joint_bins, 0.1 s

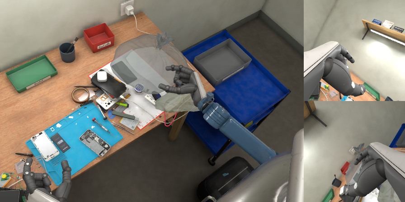R joints -9 23 -12 127 -21 -40 127, 692 -234 227, 80 57 -17, 57 -82 -5, 56, tips 22 12 177, 21 117 178, 9 62 106, -14 57 94, -30 55 85. L joints -27 23 10 137 -23 -25 111, 594 367 293, 88 -43 -22, -48 -80 -35, 60, tips 22 -10 177, 21 -122 178, 9 -62 106, -14 -57 94, -31 -55 85. Torso joints 419. Camera 178 408 1323, 35 -40 -85, -59 -79 13

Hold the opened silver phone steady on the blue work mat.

131 130 122 127 126 128 124 82 128 130 126 128 125 122 128 128 128 128 128 128 128 128 128 126 131 125 128 122 133 122 109 128 128 128 128 131 128 128 128 127 128 128 128 128 128 128 129
